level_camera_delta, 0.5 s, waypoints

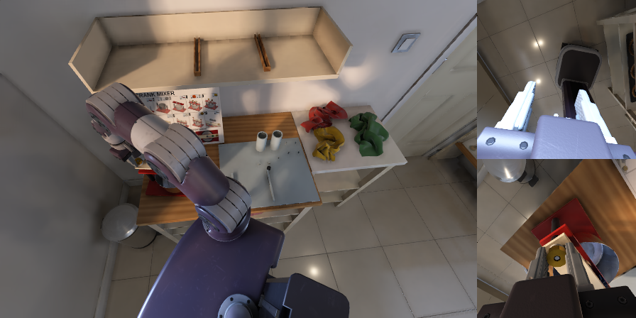R -422 700 428, 0 100 0, 46 0 89, 27. L -391 602 -171, 0 100 0, 40 0 92, 60. Base. Head -67 58. Camera 895, 0 85 53, 100 0 0

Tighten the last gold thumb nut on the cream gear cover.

R500499499500594500496 L500500500 B500500500 E501500
